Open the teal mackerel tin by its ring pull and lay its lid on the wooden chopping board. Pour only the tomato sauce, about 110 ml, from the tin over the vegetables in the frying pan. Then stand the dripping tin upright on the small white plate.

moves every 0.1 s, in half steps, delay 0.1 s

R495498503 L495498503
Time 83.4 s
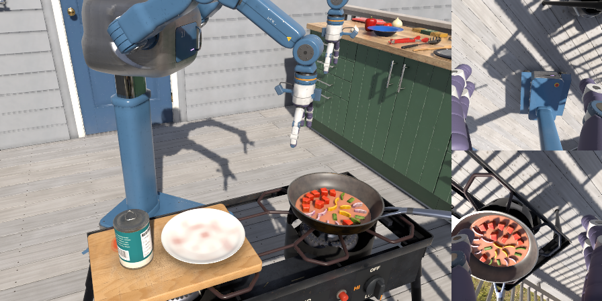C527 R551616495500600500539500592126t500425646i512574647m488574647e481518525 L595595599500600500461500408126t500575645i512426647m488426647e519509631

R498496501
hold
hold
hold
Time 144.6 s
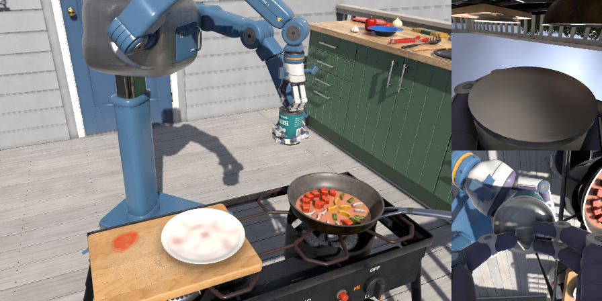C527 R547609524500600500536499407016t500481631i512514632m488514633e478506549 L545631514471500404596499471018t500524642i512489643m488490643e521565604

R495482503
hold
hold
hold
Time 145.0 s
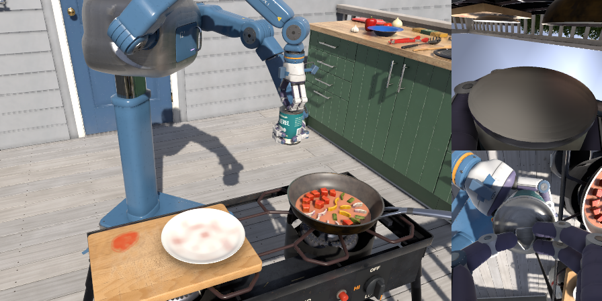C527 R548609524500600500536499407016t500481631i512514632m488514633e478506549 L545630514471500404596498471018t500524642i512489643m488490643e521565604

hold
hold
Li500515495m500514495
hold
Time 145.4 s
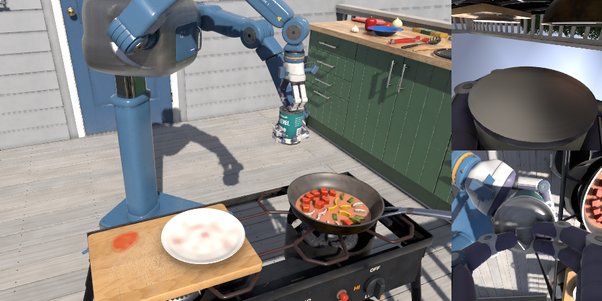C527 R548609524500600500536499407016t500481631i512514632m488514633e478506549 L545630514471500404596498471018t500524642i512489643m488490643e521565604

hold
R494484506
R496482505
R496482505
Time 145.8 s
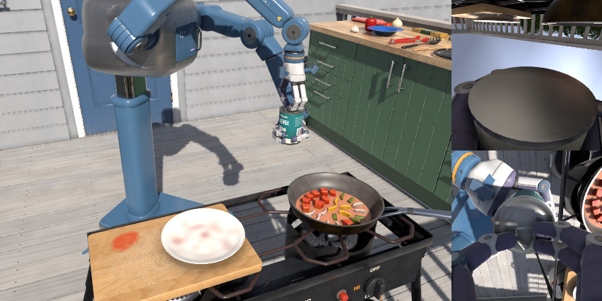C527 R548609524501600500536499407016t500481631i512514633m488514633e478506549 L545630514471500404596498471018t500524642i512490643m488490643e521565604

R496482505
hold
hold
Rt500521486i500481489m500487493
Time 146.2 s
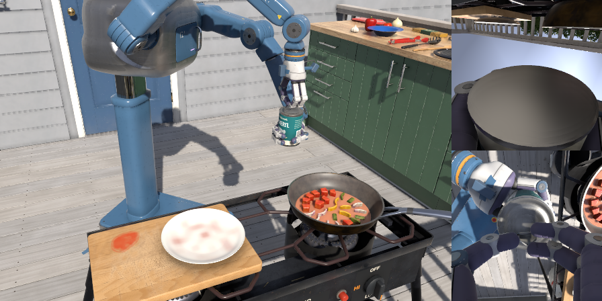C527 R548607524501600500536499407000t500490625i512505627m488503625e477505549 L544633515471501404596501471017t500524642i512490643m488490643e521565604

Rt500509497i500492498m500493499
Rt500493508i500506507m500507508
Rt500498507i500504506m500504507
Rt500498505i500504504m500505505
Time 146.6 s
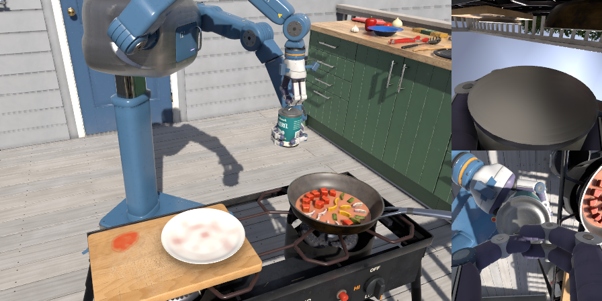C527 R548606524500600499537499407000t500494626i512502628m488502627e477505549 L544633515471499404596500471017t500524642i512490643m488490643e521567604

R493498504t500505497i500496498m500496498 L490494503
Rt500513491i500488493m500488493 L490494503500500500500
R495496503t500516487i500485490m500485490
hold
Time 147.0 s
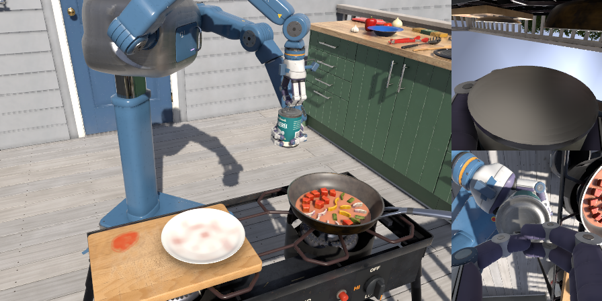C527 R548607524500600499537499407000t500495627i512502629m488502629e477505549 L544633515471499404596500471017t500524642i512490643m488490643e521568604

Rt500512491i500489493m500489493
Rt500508494i500493495m500493495
Rt500505497i500496497m500495497
Rt500503499i500498499m500498499
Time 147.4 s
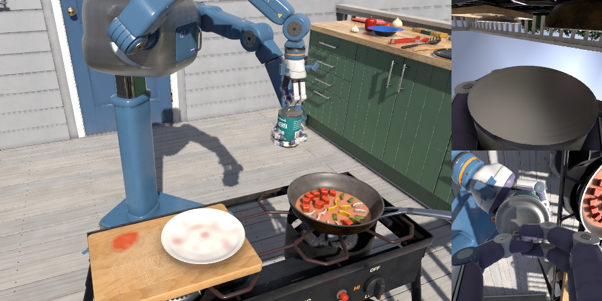C527 R548606523500600500537500407000t500498625i512500628m488500628e477505549 L544633515471498404596500471017t500524642i512490643m488490643e521568604

Rt500501500i500500499m500499500
Rt500498501i500502501m500502501
Rt500495502i500503502m500503502
Rm500503501
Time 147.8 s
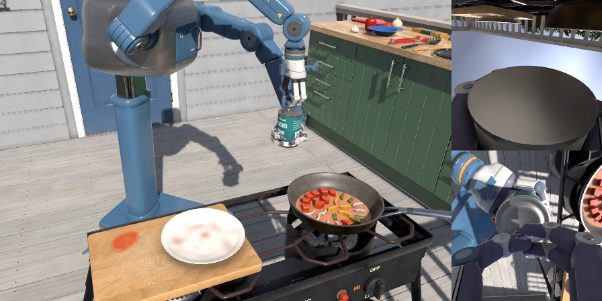C527 R548606523500600500537500407000t500496627i512503629m488502629e477505549 L544633515471498404596500471017t500524642i512490643m488490643e521568604

Rt500497501i500502501 Lm500513496
hold
R495496503500506500500t500506496i500496497m500495497
R495494503500510500500t500513491i500489493m500489493
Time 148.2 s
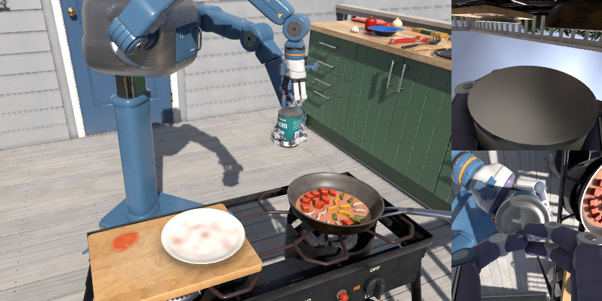C527 R548606523500600500537500407000t500492628i512504630m488505630e477505549 L544633515471498404596500471018t500524642i512490643m488490643e521568604

R496494505t500517487i500486490m500486490
Rt500512491i500489493m500489493
R495498503t500507495i500494496m500494496 L490494503500500500500
Rt500503498i500497498m500497498
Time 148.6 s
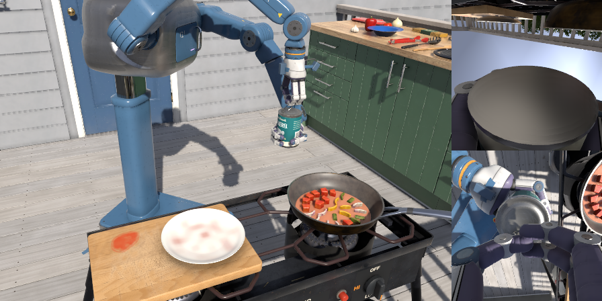C527 R548606523500600499532499405000t500498625i512501628m488501627e477505549 L544633515471498404596500471018t500524642i512490643m488490643e521568604

Rt500499501i500500501m500500501
Rt500496503i500503502m500503502
Rt500495503i500504502m500504502
hold
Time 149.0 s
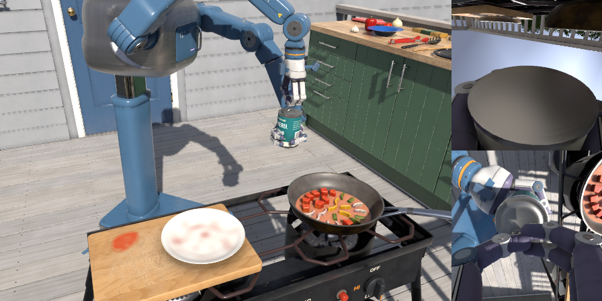C527 R548606523500600499532500405000t500495627i512503629m488503629e477505549 L544633515471498404596500471018t500524642i512490643m488490643e521568604

Rt500497501
Rt500499500i500501500m500501500
Rt500506496i500495497m500494497
Rt500513491i500489493m500488493 L493492504
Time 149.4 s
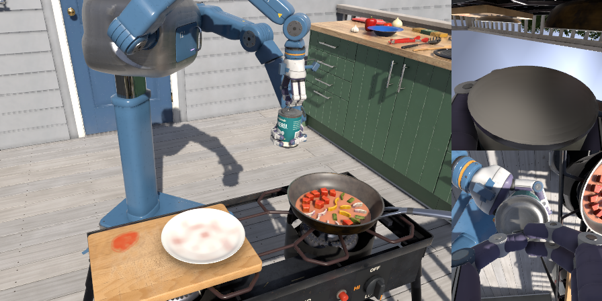C527 R548606523500600499532500405000t500492628i512505630m488505630e477505549 L544633515471498404596500471018t500524642i512490643m488490643e521568604

Rt500517488i500485490m500485490
Rt500513491i500489493m500489493
Rt500507495i500493496m500493496
R493496504500502500500t500504497i500496497m500496497
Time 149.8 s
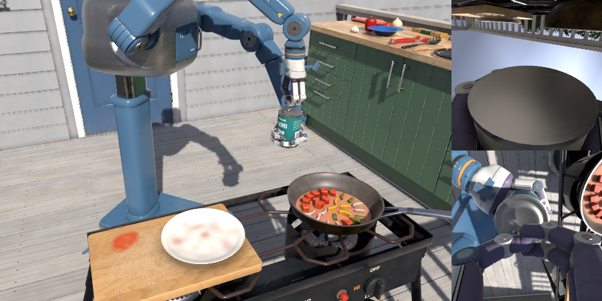C527 R548606523500600499532500405000t500498625i512501627m488501628e477505549 L544633515471498404596500471018t500524642i512490643m488490643e521568604

R493494504500508500500t500494501i500507501m500507501
R495492503500516500500t500479505i500520503m500520503
R496490505500524500500t500475502i500526503m500526503
R494492506500530500500t500474503i500526502m500526502
